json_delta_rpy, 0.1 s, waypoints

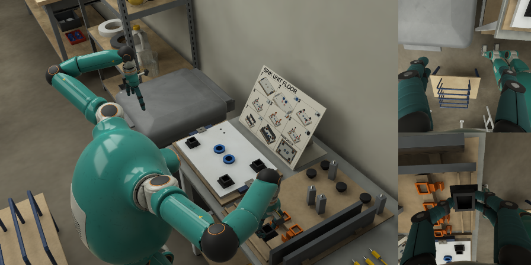R 318 -402 991, -1 -1 -100, -100 0 1, 32, tips 0 -25 145, 12 24 146, -12 24 146. L 220 454 1075, 0 0 -100, 0 -100 0, 126, tips 0 75 145, 12 -74 147, -12 -74 147. Base. Camera -217 -1102 2158, 33 70 -64, 87 -49 -9

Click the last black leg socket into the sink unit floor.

{"right": {"position": {"x": 0.6, "y": -0.5, "z": -0.5}, "rotation": {"roll": 0.7, "pitch": 0.3, "yaw": 0.3}, "grip": 0.14, "thumb": {"thumb_x": 0.0, "thumb_y": 18.1, "thumb_z": -6.5}, "index": {"index_x": 0.0, "index_y": -14.8, "index_z": -4.8}, "middle": {"middle_x": 0.0, "middle_y": -15.7, "middle_z": -4.8}}, "left": {"position": {"x": 0.7, "y": -0.5, "z": 0.1}}, "base": {"forward": 10.9, "left": -6.9, "turn_left": 5.2}}
